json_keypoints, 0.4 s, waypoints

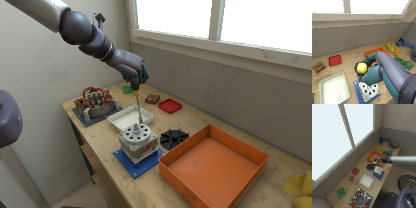R 507 -159 1128, 29 36 -88, 74 -67 -4, 26, tips 13 24 126, 23 65 124, 4 65 125, -10 40 66, -22 39 59. Base. Camera 221 -652 1360, 51 69 -51, 78 -62 -5
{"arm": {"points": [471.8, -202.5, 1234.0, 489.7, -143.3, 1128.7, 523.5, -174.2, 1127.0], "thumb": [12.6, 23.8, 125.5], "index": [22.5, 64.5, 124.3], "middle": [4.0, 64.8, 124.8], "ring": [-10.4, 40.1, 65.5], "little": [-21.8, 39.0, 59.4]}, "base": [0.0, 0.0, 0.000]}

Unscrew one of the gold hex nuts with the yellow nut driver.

{"arm": {"points": [463.0, -193.9, 1234.3, 496.2, -145.9, 1128.3, 514.5, -171.3, 1127.2], "thumb": [15.7, 37.2, 123.1], "index": [21.3, 52.9, 120.7], "middle": [3.9, 64.1, 124.9], "ring": [-10.5, 40.1, 65.5], "little": [-21.4, 39.3, 58.7]}}
